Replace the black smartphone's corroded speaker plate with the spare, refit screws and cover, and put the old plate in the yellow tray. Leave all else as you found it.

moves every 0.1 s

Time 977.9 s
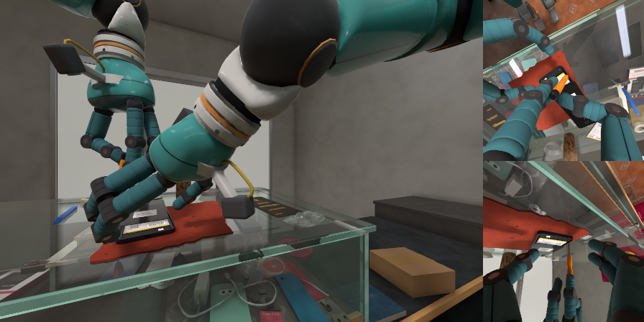C500 R470515299433565536453500412068t500457642i512542643m488543644e573446305 L458502308502600502401502512001t500501624i512483656m488483648e413443246 E478500

R488498502505505510500i500487485m500487486
R488497502506506511500t500508491i500489489m500488488
R488497501506506511500t500510491i500489493m500489492
R488497501505505511500i500491498m500490497
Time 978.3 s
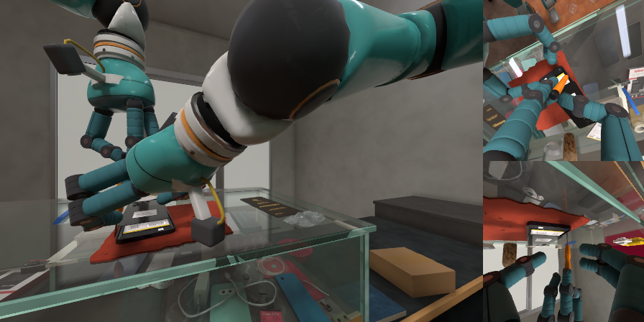C500 R464513300427551546446498416042t500469631i512528631m488528631e569455308 L458502308502600501401502512000t500501624i512484656m488486646e413443246 E478500

R488497502505505511500t500504497i500495500m500496499
R488498503506505511500t500503500i500497500m500496500e483520505
R489500503504504508500t500504500m500498500e485515503
R490502504502502504500t500500501i500497499m500496499e490510501
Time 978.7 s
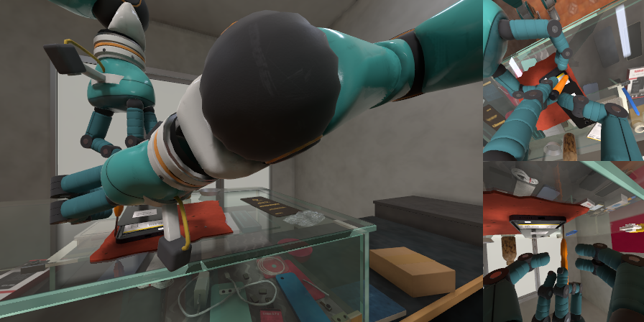C500 R459512301424538553441495420033t500473630i512523631m488523631e562463310 L458502308502600501401502512000t500501624i512484656m488486646e413443246 E478500

R491503505t500505498i500494498m500494498e493506500
R492506505t500502499i500499499m500499499e494505501 L500501500
R493505506t500506498i500498499m500498499e495505501
R493504506t500500501i500503501m500503501e495504500
